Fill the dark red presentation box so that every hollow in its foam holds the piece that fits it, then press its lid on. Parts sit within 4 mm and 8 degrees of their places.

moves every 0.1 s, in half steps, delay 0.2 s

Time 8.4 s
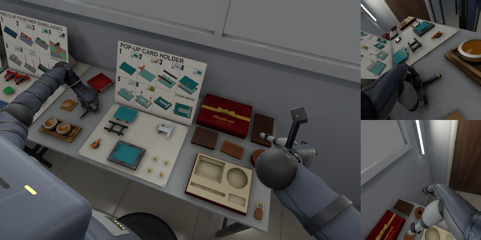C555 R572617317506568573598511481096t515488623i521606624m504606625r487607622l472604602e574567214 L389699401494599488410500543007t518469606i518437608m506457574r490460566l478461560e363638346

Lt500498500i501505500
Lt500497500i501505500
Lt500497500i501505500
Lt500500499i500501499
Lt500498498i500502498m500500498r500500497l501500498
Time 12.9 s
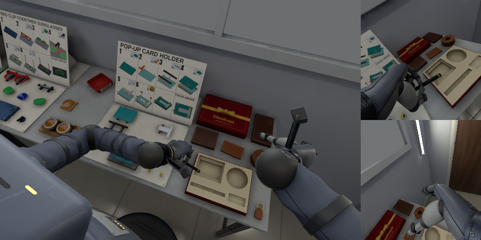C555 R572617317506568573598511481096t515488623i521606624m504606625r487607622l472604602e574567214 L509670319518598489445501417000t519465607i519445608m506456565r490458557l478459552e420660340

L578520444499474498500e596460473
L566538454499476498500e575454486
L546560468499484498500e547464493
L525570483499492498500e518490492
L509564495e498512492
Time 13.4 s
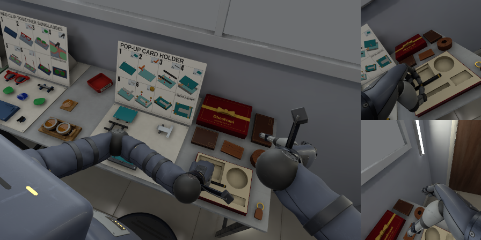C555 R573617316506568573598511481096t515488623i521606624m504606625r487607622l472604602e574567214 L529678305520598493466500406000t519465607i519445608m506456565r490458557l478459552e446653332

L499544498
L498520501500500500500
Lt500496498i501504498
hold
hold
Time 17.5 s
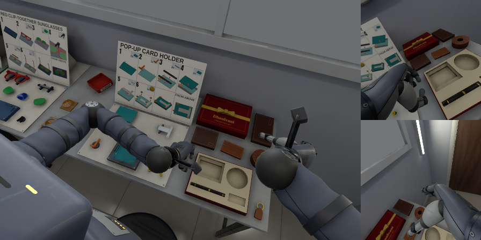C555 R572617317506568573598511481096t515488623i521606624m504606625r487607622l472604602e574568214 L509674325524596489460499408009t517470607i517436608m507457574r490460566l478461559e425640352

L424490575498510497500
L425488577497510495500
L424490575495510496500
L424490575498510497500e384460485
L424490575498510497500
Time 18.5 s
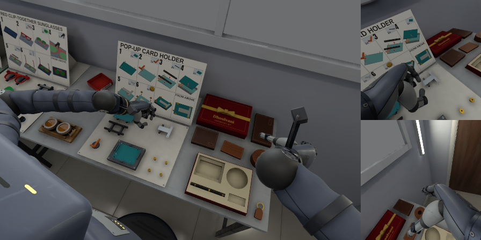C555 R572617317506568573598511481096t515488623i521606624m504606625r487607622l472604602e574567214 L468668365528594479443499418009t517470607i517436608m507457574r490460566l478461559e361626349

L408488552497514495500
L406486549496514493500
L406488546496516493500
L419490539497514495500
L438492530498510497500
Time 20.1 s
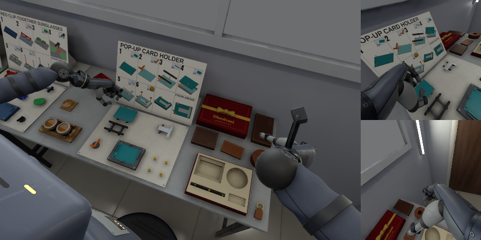C555 R572617317506568573598511481084t515488623i518605624m504569616r488579621l473589608e574567214 L432663385530590470429500430009t517470607i517436608m507457574r490460566l478461559e338614332

Rm500498493r501499489l500497473
Rm500499495r500500498l500501490
Rm500500496r500500498l500500496
Rr500500496l500500498
R497504499500500504500r500500498
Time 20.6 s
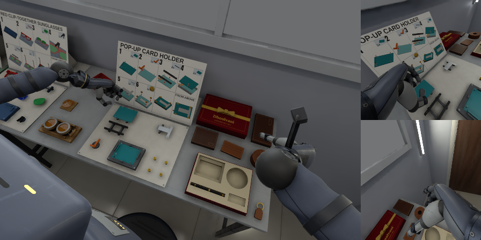C555 R572617317506568573598511481072t515488623i515605624m506543577r490540570l479539562e574567214 L432663385530590470429500430009t517470607i517436608m507457574r490460566l478461559e338614332

R493510500499500510500r500500499
R490516499499498514500
R487520498499498517500e501506495
R483522499499498522500e499502494
R477524500500498528500e500506493
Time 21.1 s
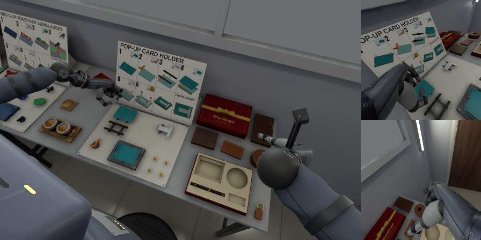C555 R571619317502568573597517482072t515488623i515605624m506544574r490540566l478539560e575569214 L432663385530590470429500430009t517470607i517436608m507457574r490460566l478461559e338614332

R472526500501498532500e504512491
R468526501502500538500e504514491
R464524503502500543500e504514491
R460518503504500546500e505516488
R455512506506502550500e506518490
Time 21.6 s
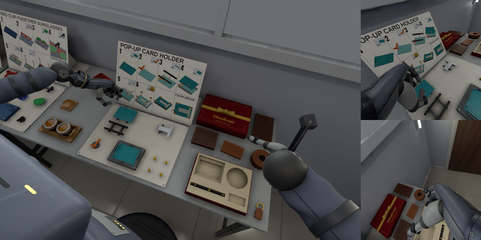C555 R563626317482566573589543483072t515488623i515605624m506544574r490540566l478539560e575571212 L432663385530590470429500430009t517470607i517436608m507457574r490460566l478461559e338614332

R452506510509502555500e505518488
R452498512513504557500e505522485
R456486517515508561500e505524485
R460476519517512564500e506526487 Le501494502
R468464524521514567500e506528487
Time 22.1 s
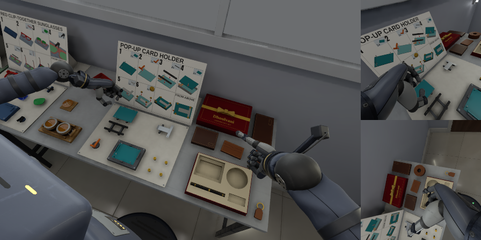C555 R550628319457544578558581486072t515488623i515605624m506544574r490540566l478539560e576575209 L432663385530590470429500430009t517470607i517436608m507457574r490460566l478461559e338614332

R480454528522518568500e506528487
R497446530523524570500e506532487
R514440531526528571500e505534485
R533438532526534571500e505534485
R554442528524538572500e506538490
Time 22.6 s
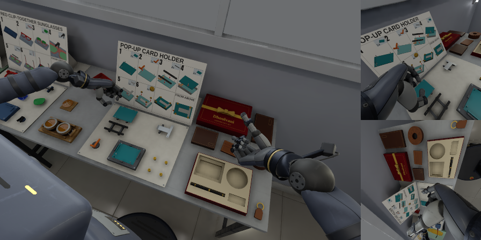C555 R543615327457499590498600500072t515488623i515605624m506544574r490540566l478539560e578582206 L432663385530590470429500430009t517470607i517436608m507457574r490460566l478461559e338614333

R575450525522544573500e506538490
R595464518520548572500e504536491
R608480510517552571500e503534489
R618500500512556572500e502534487
R624524489505558571500e501536495
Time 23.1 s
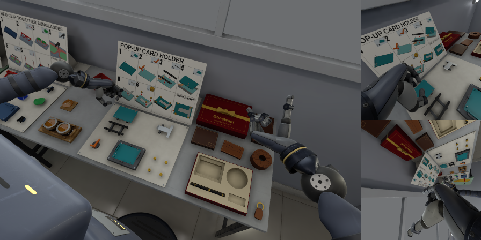C555 R562600334507465593442575533072t515488623i515605624m506544574r490540566l478539560e579590202 L432663385530590470429500430009t517470607i517436608m507457574r490460566l478461559e338614332

R622548481501558572500e502536492
R615574471493558571500e502538492
R602594460488558570500e501538495
R584610450483556569500e500536496
R561622443477552567500e499530494
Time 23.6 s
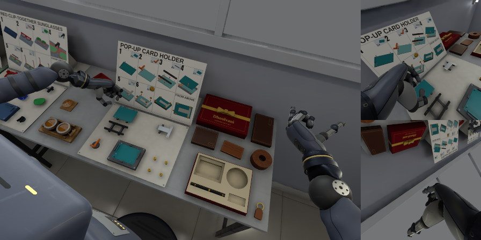C555 R597610330571489569436529571072t515488623i515605624m506544574r490540566l478539560e579600200 L432663385530590470429500430009t517470607i517436608m507457574r490460566l478461559e338614333

R539624437473546565500e500530500
R522618436470542562500e499528498 Le502500499
R508606435467534559500e499522498
R495590438467528554500e500516504
R485578439468520552500e500512504
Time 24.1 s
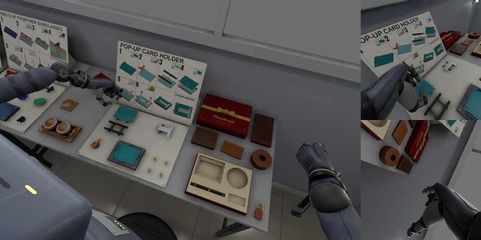C555 R613644312582550527462515591072t515488623i515605624m506544574r490540566l478539560e579609199 L432663385530590470429500430009t517470607i517436608m507457574r490460566l478461559e338614333

R475560445470514548500e500514504
R466550450470508548500e501514506
R460536456475504548500e501512506
R454526462479500547500e500514504
R452518466483496545500e500512504
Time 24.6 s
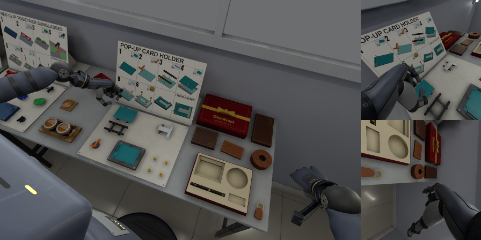C555 R607665296551586494468526591072t515488623i515605624m506544574r490540566l478539560e579612200 L432663385530590470429500430009t517470607i517436608m507457574r490460566l478461559e338613333

R451506473486494543500e501510506
R452500477488492542500e501510506
R454494481490490538500
R458490483494490536500
R461484486496490533500
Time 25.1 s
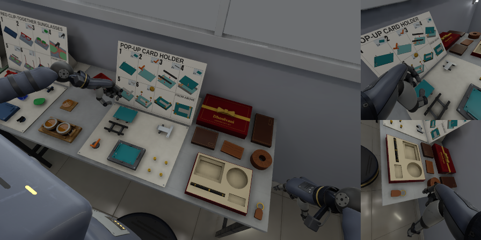C555 R593670287513597481453523585072t515488623i515605624m506544574r490540566l478539560e580614201 L432663385530590470429500430009t517470607i517436608m507457574r490460566l478461559e338613333

R467482487497490530500e501500502
R471482490499490526500e501500502
R477482493500492523500e501506506
R480486493501494521500
R485488495500494516500
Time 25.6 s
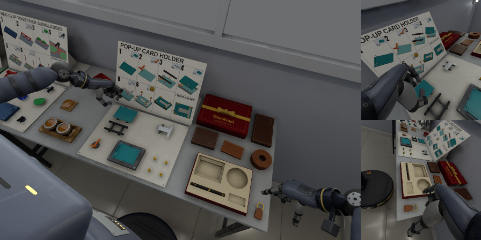C555 R582666283487597478440510580072t515488623i515605624m506544574r490540566l478539560e580616202 L432663385530590470429500430009t517470607i517436608m507457574r490460566l478461559e338614333

R488490495500496512500
R492492498501496509500
R496496498
hold
hold
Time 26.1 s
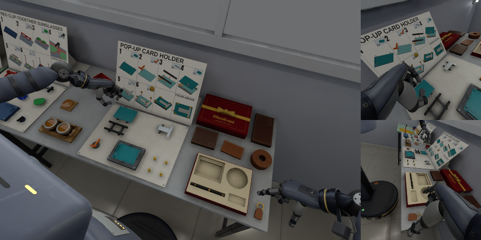C555 R577662282475594478435501576072t515488623i515605624m506544574r490540566l478539560e580618203 L432663385530590470429500430009t517470607i517436608m507457574r490460566l478461559e338613333

R500504500t500501500i500497501
R500528500t500509501i500487501
R499558498t500513501i500484499
R500584500t500513499i500487495
R500596500t500512493i501487484
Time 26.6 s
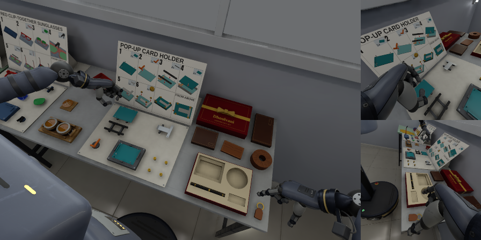C555 R577665282474594478435500576066t515491624i515599625m506544574r490540566l478539560e580619203 L431663385530590470429500430009t517470607i517436608m507457574r490460566l478461559e338613333

R498588501t500513486i501489485
R500570500t500511485i501491490
R500540500t501511490i500497497
Rt500505495i500497499
Rt500502498
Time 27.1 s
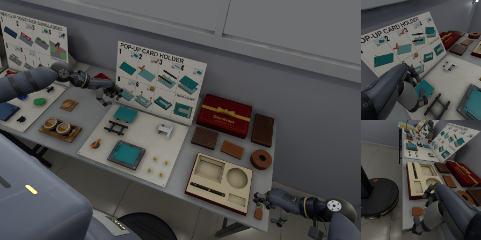C555 R577687282474594477435500576031t516514611i516576608m506544574r490540566l478539560e578629205 L432663385530590470429500430009t517470607i517436608m507457574r490460566l478461559e338613333

Rt500500499
Rt501504499i501496499m500500499r500500498l501500499
Rt500501500i500499500m501500500r500500499l501500500
R500510500t500501500m500500501e500500500
R499528498501500502500r500500501e499506503
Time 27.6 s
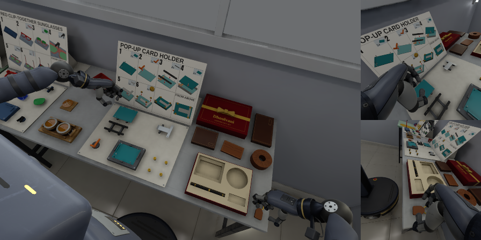C555 R577688282474594478435500576023t516520606i517572607m506544574r490540566l479539559e578630205 L432663385530590470429500430009t517470607i517436608m507457574r490460566l478461559e338613333

R499538498i500501500e496516505
R500540500
R502538499m500500499
R500530500
R500518500
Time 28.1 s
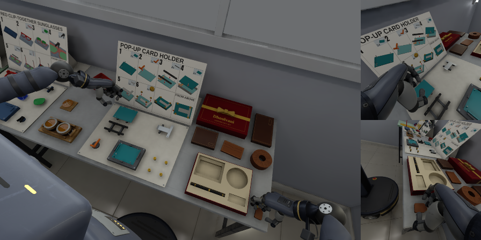C555 R577696282473594478435499576023t516521606i517573607m506544575r490540566l479539560e577633206 L432663385530590470429500430009t517470607i517436608m507457574r490460566l478461559e338613333

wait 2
Rt500500501
hold
Rt500505501i500496501
hold
Ri500495500
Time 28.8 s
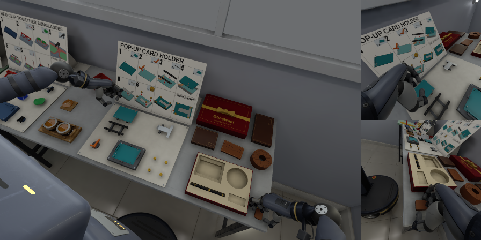C555 R577699282474594478435500576023t517521606i517573607m506544574r490540566l479539560e577635207 L431663385530590470429500430009t517470607i517436608m507457574r490460566l478461559e338613333

Ri501495500
Ri501495500
Rt500503500i501495500
Rt499500500i500499500
Rt499502499i500498498m500500498r500501498l500501498
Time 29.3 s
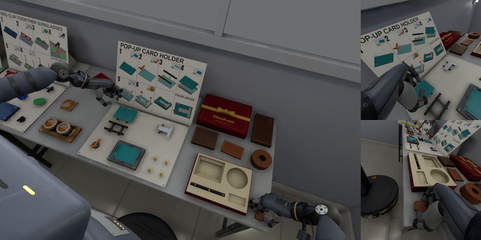C555 R577699282474594478435500576016t518524606i518566608m506544574r490540566l479539560e577635207 L431663385530590470429500430009t517470607i517436608m507457574r490460566l478461559e338613333

Rm500500497r500500497l500500497
Rt499504500i500496499m500500497r500500497
Rm500500497r500500497l500500498
Rm500500497r500500497l501501498
Rm500500497r500500497l501501498
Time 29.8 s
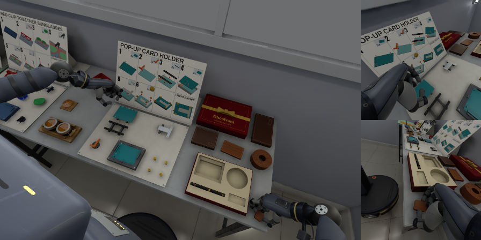C555 R577699282474594478435500576014t518526606i518565607m506544571r490540563l479539557e577635207 L432663385530590470429500430009t517470607i517436608m507457574r490460566l478461559e338613333

R497494499m500500497r500500497l500501498
R496476500500502500500
R493464504502510499500m500501498r500501498l500501498
R485466506501522497500t500500499i501497499r499502499l500500499
R480474510501532497500m500500501r499501500l500500501
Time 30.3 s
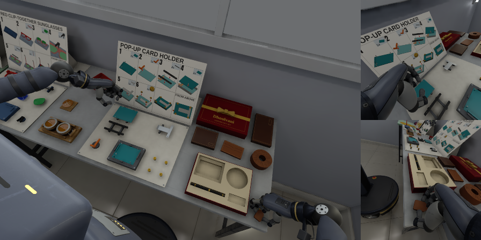C555 R577697282474594478436500577013t517526607i517565608m506544566r490540559l479541554e577634206 L432663385530590470429500430009t517470607i517436608m507457574r490460566l478461559e338613333

R478482511502534496500r500500501
R477488512502534496500r500500502
R477492512502536496500
R477492512502536496500
R477492512501536497500
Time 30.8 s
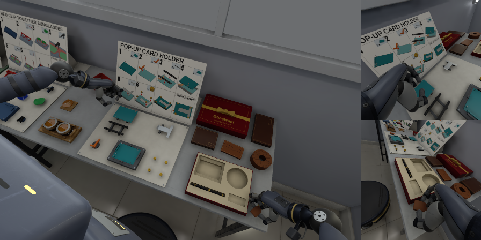C555 R572691284472595486458501591014t518526607i518565608m506544567r490541559l478541554e578619199 L432663385530590470429500430009t517470607i517436608m507457574r490460566l478461559e338613333

R478494513501536497500t500502499m500500501
R478494513501534495500i500497499
R478494511501534495500
R480492510501536495500i500496499
R478490513502536496500
